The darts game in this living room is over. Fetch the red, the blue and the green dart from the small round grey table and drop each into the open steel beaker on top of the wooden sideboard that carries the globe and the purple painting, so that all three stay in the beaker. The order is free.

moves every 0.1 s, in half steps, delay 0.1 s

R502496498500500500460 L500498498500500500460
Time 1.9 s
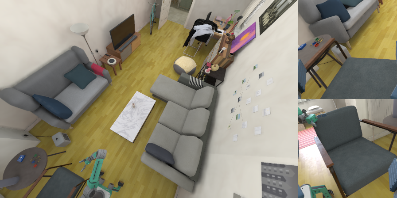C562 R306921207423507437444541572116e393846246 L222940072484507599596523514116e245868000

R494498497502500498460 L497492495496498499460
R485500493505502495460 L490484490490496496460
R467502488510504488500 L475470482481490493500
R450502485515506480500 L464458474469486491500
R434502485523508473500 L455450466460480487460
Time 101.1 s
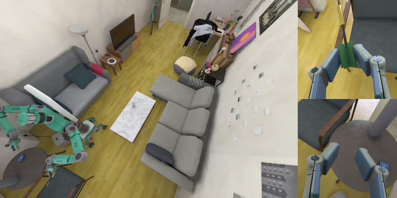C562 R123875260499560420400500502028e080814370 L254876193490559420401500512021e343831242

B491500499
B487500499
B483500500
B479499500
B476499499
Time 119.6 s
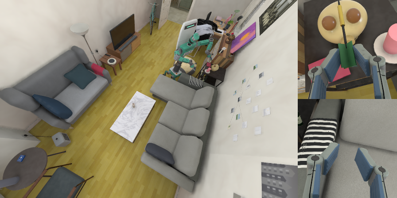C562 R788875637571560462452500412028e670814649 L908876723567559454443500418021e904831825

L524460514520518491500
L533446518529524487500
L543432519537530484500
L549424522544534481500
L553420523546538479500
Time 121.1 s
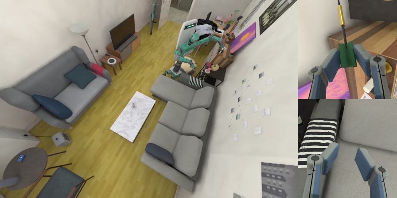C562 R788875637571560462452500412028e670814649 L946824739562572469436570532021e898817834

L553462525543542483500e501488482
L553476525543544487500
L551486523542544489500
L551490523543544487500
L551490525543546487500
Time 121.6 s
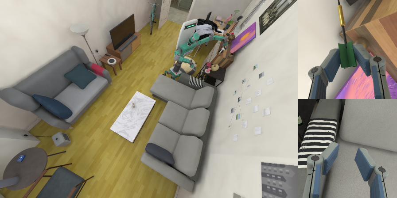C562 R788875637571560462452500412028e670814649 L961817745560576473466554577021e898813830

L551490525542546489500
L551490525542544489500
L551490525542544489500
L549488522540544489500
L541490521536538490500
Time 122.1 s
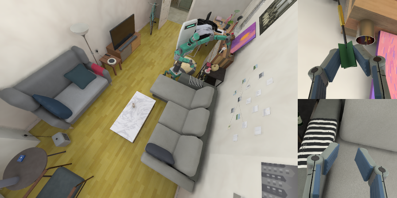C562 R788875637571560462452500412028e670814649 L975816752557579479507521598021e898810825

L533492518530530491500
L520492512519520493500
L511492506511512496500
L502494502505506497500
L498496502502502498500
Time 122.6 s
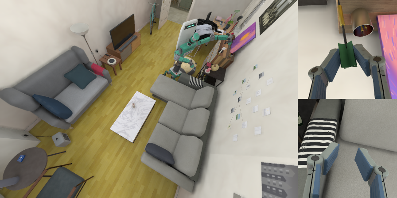C562 R788875637571560462452500412028e670814649 L983815755557580483528501596021e897808819

hold
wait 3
L494494501
hold
hold
hold
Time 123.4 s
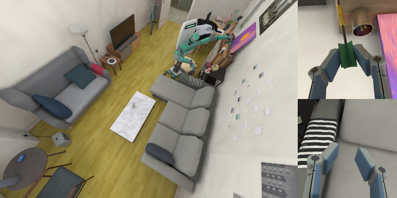C562 R788875637571560462452500412028e670814649 L982815755558580483528500596021e897807819

L507498497499502496500
L521500493497502491500
L540506491498502486500
L557508485497502479500
L568510483496502475500
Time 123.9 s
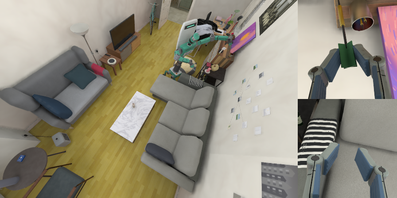C562 R788875637571560462452500412028e670814649 L989816753563575481530499596021e898808817

L571510486494504473500
L572510494495504471500
L572510504494502473500
L571508514494502475500
L568508520496502477500
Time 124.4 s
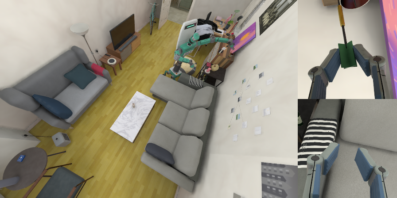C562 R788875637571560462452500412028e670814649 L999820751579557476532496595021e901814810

L554510519497502481500
L538518513498502486500
L523530508
L514546502499500496500
L510556500
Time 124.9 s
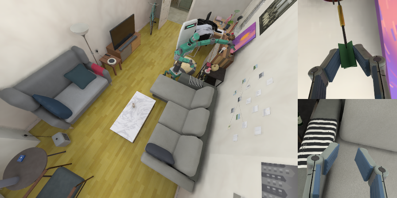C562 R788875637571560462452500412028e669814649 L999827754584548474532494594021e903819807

L508562499
L508558501
L506550501
L502534498
L498520500500500500513
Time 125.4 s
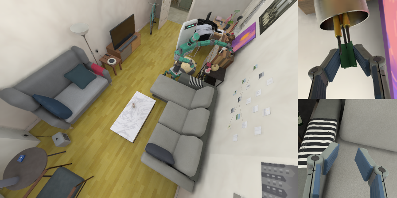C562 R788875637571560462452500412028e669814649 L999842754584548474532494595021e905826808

L496506499
L494498501
hold
hold
hold
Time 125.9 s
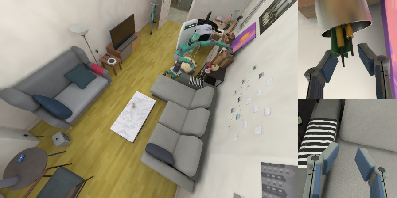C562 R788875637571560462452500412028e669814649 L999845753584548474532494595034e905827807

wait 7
L493496503
hold
hold
hold
L492484501
L489472502500500500526
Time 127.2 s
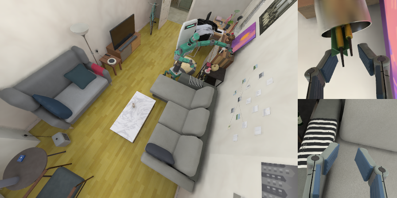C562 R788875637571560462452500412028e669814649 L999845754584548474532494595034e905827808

L481456505500500502500
L468444509499500504500
L446436517501498506500
L427436526502498511500
L403444534501498516500
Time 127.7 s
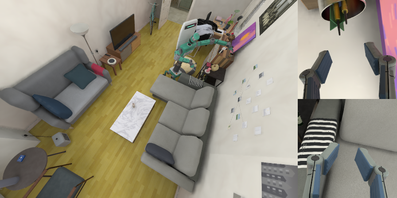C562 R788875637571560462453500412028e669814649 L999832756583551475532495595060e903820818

L388454538501498520500
L382460541502496523500
L384462541502496523500e488512557
L399466536503498519500
L418474529501498516500
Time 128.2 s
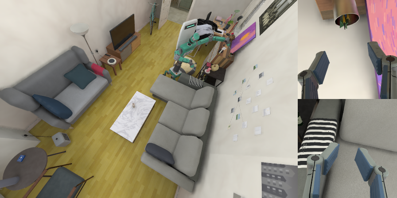C562 R788875637571560462453500412028e669814649 L992822765574563477530499595060e899821835

L444482517502498512500
L468490509
L485494504
hold
L496496501
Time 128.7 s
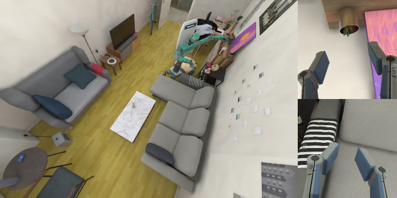C562 R788875637571560462452500412028e670814649 L980818769569569479529500596060e898822840

hold
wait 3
L498496500
hold
hold
hold
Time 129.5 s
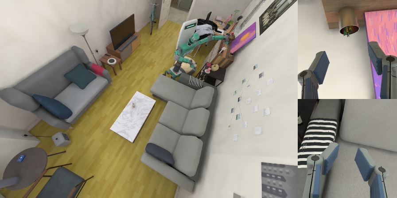C562 R788875637571560462452500412028e670814649 L980819769569569479529500596060e898822840

hold
hold
hold
hold
hold
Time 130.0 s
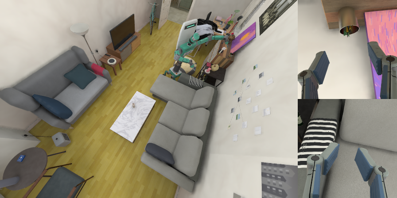C562 R788875637571560462452500412028e670814649 L980819769569569479529500596060e898822840

hold
hold
hold
hold
hold
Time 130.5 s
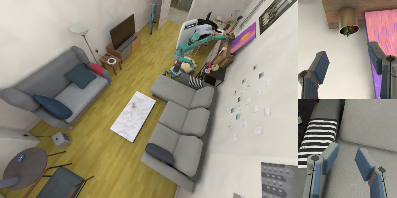C562 R788875637571560462452500412028e670814649 L980819769569569479529500596060e898822840

done
